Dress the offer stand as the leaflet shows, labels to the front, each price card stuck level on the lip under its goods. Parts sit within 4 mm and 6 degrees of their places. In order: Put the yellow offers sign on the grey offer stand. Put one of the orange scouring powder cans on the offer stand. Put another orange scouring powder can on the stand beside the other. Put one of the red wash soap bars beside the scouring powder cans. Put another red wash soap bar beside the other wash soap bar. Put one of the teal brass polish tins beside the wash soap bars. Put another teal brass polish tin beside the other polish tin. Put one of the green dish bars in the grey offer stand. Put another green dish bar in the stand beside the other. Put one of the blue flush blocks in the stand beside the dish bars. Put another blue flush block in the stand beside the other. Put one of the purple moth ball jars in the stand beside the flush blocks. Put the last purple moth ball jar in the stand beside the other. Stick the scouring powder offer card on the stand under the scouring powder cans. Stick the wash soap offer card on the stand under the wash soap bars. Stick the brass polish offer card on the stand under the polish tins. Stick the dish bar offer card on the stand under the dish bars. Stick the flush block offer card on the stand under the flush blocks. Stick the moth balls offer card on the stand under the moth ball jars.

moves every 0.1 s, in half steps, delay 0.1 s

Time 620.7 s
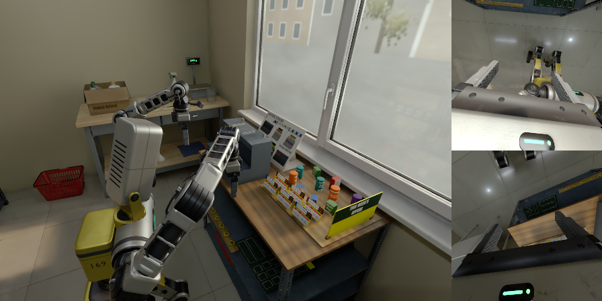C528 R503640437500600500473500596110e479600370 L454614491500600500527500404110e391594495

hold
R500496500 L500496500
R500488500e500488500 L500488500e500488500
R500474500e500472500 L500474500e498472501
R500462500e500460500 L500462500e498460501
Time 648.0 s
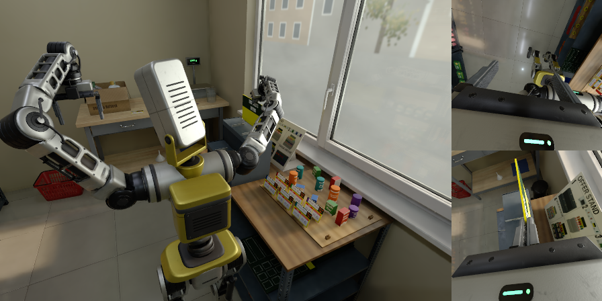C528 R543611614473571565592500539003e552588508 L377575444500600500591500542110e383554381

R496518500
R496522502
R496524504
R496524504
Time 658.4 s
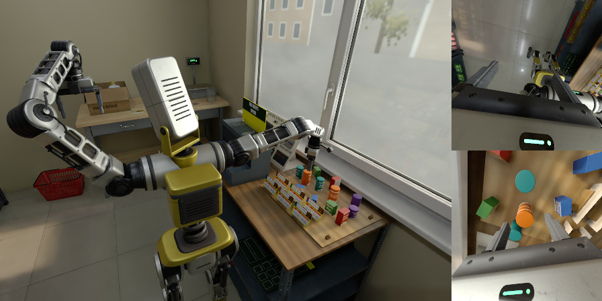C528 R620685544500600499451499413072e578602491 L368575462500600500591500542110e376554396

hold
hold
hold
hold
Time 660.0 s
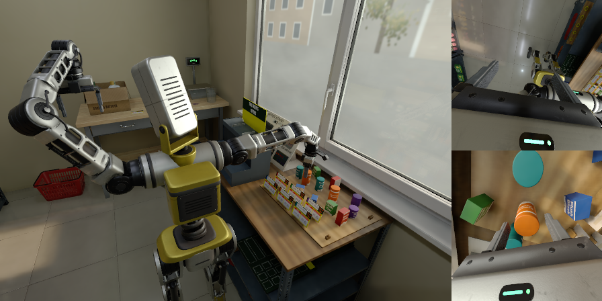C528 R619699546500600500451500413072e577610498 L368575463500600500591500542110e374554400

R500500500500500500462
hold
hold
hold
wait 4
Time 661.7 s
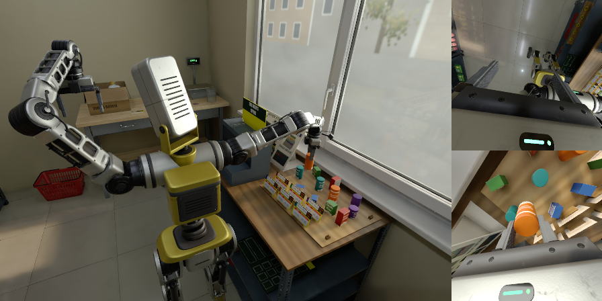C528 R619667546500600500500500400045e576595491 L368575463500600500591500542110e374554400

R500368500500418500500
R496372502501416502500
R484386503500416500500
R466404508500418500500
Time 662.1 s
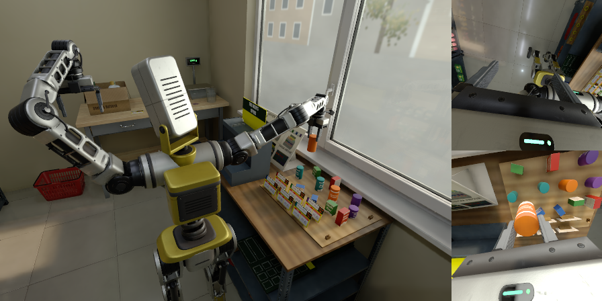C528 R618639546500600500559500419045e574587489 L368575463500600500591500542110e374554400

R443426515500418500500
R421450521500416500500
R399472525500418500500e496478473
R383488529501418502500e497486477
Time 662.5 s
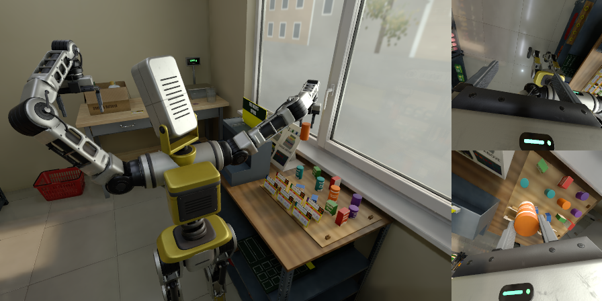C528 R604624550501600500595499469045e570580487 L368575463500600500591500542110e374554400

R376498532501418502500
R371500532499418503500
R369500533498418501500
R369502533501418502500
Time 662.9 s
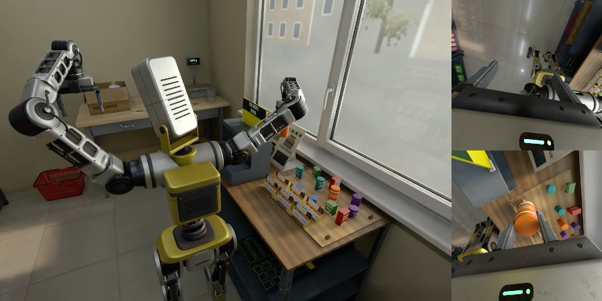C528 R577623556501600500595499531045e569577485 L368575463500600500591500542110e374555400

R370502535501418502500
R370502535501418502500
R369502533499418503500
R369502533499418503500
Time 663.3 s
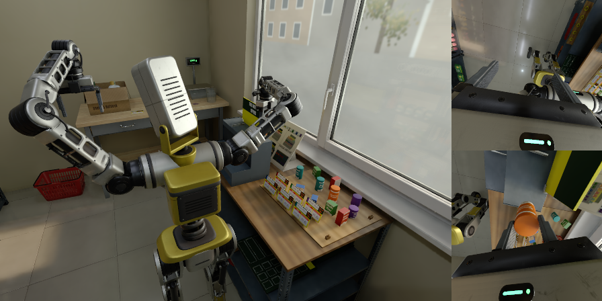C528 R549624563501600500559499581045e566576492 L368575463500600500591500542110e374554400

R370500535501418502500
R372500534501418502500
R376502532499420503500
R385502530499428503500
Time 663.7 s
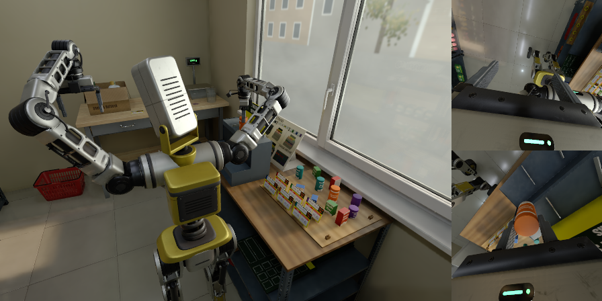C528 R521624570501600500501500600045e555572505 L368575463500600500591500542110e374555400

R413502523501446502500
R444500517501466502500
R473500509499484503500
hold
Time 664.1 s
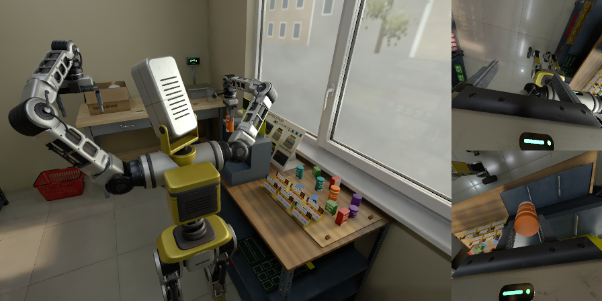C528 R504624575501600500465500594045e544570513 L368575463500600500591500542110e374555400

R500500500501500502500
R500498500
hold
B506500500
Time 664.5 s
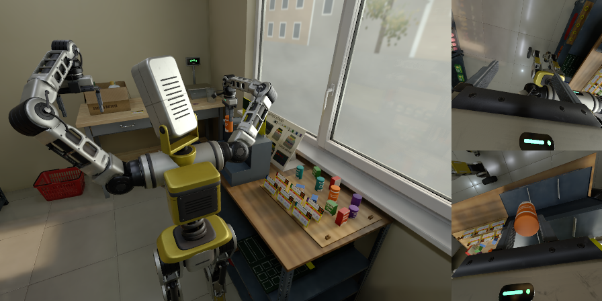C528 R504624575500600500464500593045e543570514 L368575463500600500591500542110e374555400

B518500500
B532500500
B543500500
B552500500
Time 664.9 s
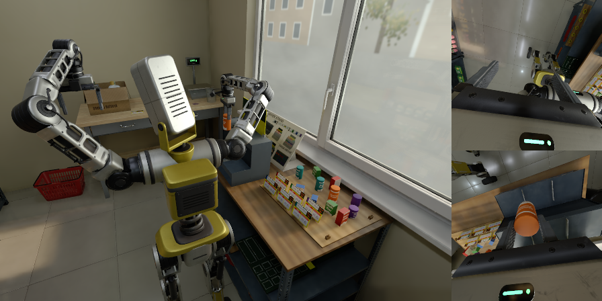C528 R500624583500600500464500593045e540570520 L364575471500600501591500542110e371555406

B559500500
B562500499
B563500499
B561500500
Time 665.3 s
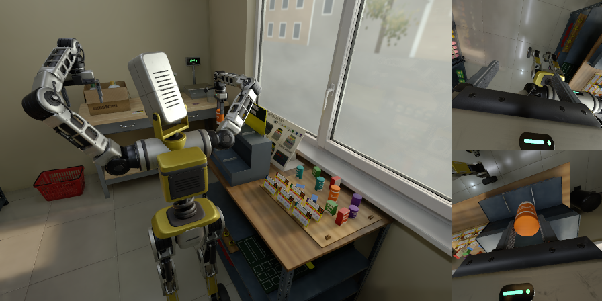C528 R490624607500600500465500594045e530570543 L353575495500600500591500542110e361555429

B556500500
B548500500
B539500500
B527500500
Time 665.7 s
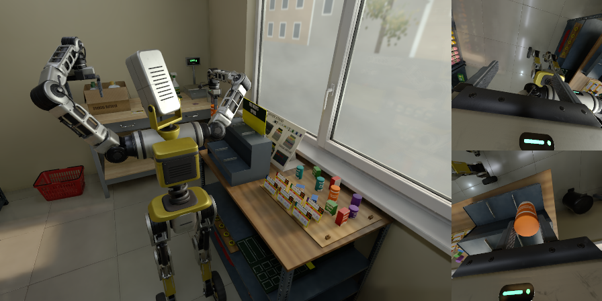C528 R480624628500600500465500594045e520570565 L343575517500600500591500542110e350555451

B514500500
hold
hold
hold
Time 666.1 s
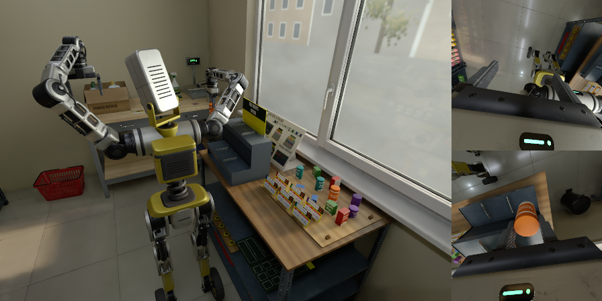C528 R477624633500600500465500594045e516570572 L341575521500600500591500542110e347555458

hold
hold
hold
hold
